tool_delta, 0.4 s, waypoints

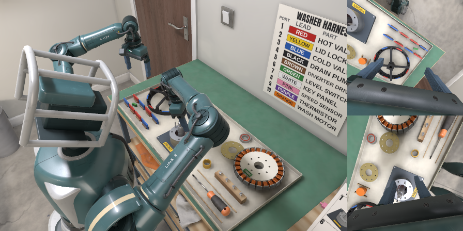R 6 720 743, 24 97 -9, -37 0 -93, 48. L -206 644 1027, 0 100 -1, -79 0 61, 110. Base. Camera 878, -5 67 74, 100 7 0

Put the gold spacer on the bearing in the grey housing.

R576551537499473501500 L500500500500500500500 B500500500
